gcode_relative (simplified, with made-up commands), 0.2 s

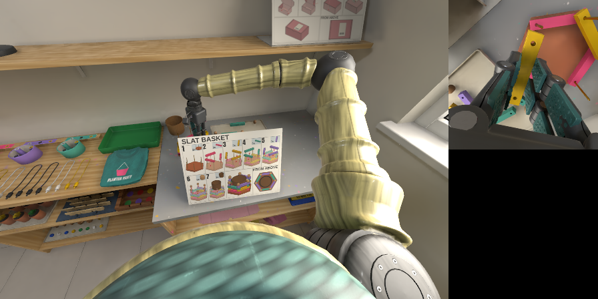R 708 -105 151, 0 -1 -100, 90 44 0, 17. Base. Head -20 47. Camera 125 -27 652, 64 -23 -73, -34 -94 0

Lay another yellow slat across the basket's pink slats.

G91 G1 X-2.5 Y16.8 Z-0.4 A0.1 B-0.1 C-4.4 S0.3
